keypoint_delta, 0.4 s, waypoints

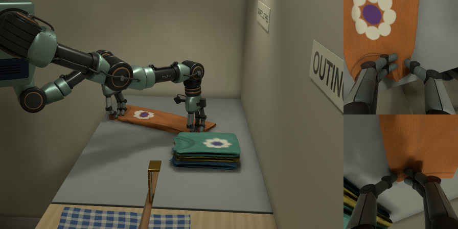R 104 607 1575, 12 99 6, 48 -10 87, 13, tips 0 -16 145, 12 14 146, -12 14 146. L -211 606 1753, 22 97 -2, -49 9 -87, 13, tips 0 16 145, 12 -15 147, -12 -14 146. Base. Camera 628, 1 33 95, 100 -2 0

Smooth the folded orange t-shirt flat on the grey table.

R500504500497501496502500504t500500500i500500500m500500500 L501504500497501496501500504t500500500i500500500m500499501 B500500500
